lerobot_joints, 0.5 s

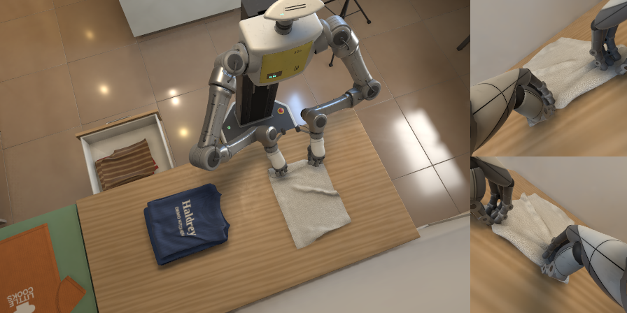R joints 61 47 -117 129 -7 -79 125, 453 -101 819, 10 8 -99, 99 9 10, 12, tips 16 38 134, 25 65 135, 7 66 135, -12 64 132. L joints 24 35 -74 124 -9 -83 82, 463 57 819, 9 -9 -99, -99 8 -10, 1, tips 18 -45 131, 24 -59 133, 7 -64 134, -11 -62 132. Torso joints 774. Base. Camera 859 -488 2459, -31 11 -94, 33 94 0
{"right_j1.pos": 61.1, "right_j2.pos": 46.6, "right_j3.pos": -117.3, "right_j4.pos": 129.1, "right_j5.pos": -6.6, "right_j6.pos": -78.6, "right_j7.pos": 125.1, "right_grip.pos": 11, "right_thumb_x.pos": 16.5, "right_thumb_y.pos": 37.7, "right_thumb_z.pos": 133.8, "right_index_x.pos": 24.9, "right_index_y.pos": 65.3, "right_index_z.pos": 135.5, "right_middle_x.pos": 6.7, "right_middle_y.pos": 65.9, "right_middle_z.pos": 134.9, "right_ring_x.pos": -11.5, "right_ring_y.pos": 64.0, "right_ring_z.pos": 131.8, "left_j1.pos": 24.5, "left_j2.pos": 34.8, "left_j3.pos": -73.7, "left_j4.pos": 124.4, "left_j5.pos": -9.4, "left_j6.pos": -82.9, "left_j7.pos": 82.5, "left_grip.pos": 1, "left_thumb_x.pos": 17.8, "left_thumb_y.pos": -44.6, "left_thumb_z.pos": 131.4, "left_index_x.pos": 24.2, "left_index_y.pos": -59.0, "left_index_z.pos": 133.0, "left_middle_x.pos": 6.6, "left_middle_y.pos": -64.2, "left_middle_z.pos": 133.9, "left_ring_x.pos": -11.0, "left_ring_y.pos": -62.1, "left_ring_z.pos": 131.9, "t1.pos": 773.9, "forward.pos": 0.0, "left.pos": 0.0, "turn_left.pos": 0.0}

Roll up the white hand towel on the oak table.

{"right_j1.pos": 60.1, "right_j2.pos": 46.3, "right_j3.pos": -117.6, "right_j4.pos": 128.9, "right_j5.pos": -8.5, "right_j6.pos": -79.5, "right_j7.pos": 125.5, "right_grip.pos": 0, "right_thumb_x.pos": 17.6, "right_thumb_y.pos": 44.2, "right_thumb_z.pos": 134.6, "right_index_x.pos": 24.7, "right_index_y.pos": 56.5, "right_index_z.pos": 135.7, "right_middle_x.pos": 6.7, "right_middle_y.pos": 60.0, "right_middle_z.pos": 135.3, "right_ring_x.pos": -11.6, "right_ring_y.pos": 53.2, "right_ring_z.pos": 131.5, "left_j1.pos": 23.7, "left_j2.pos": 34.9, "left_j3.pos": -74.2, "left_j4.pos": 124.1, "left_j5.pos": -11.1, "left_j6.pos": -82.2, "left_j7.pos": 82.9, "left_grip.pos": 0, "left_thumb_x.pos": 17.3, "left_thumb_y.pos": -52.2, "left_thumb_z.pos": 128.6, "left_index_x.pos": 23.8, "left_index_y.pos": -56.7, "left_index_z.pos": 132.3, "left_middle_x.pos": 6.5, "left_middle_y.pos": -61.5, "left_middle_z.pos": 133.2, "left_ring_x.pos": -11.0, "left_ring_y.pos": -60.9, "left_ring_z.pos": 131.4, "t1.pos": 773.4, "forward.pos": -0.1, "left.pos": 0.0, "turn_left.pos": 0.0}
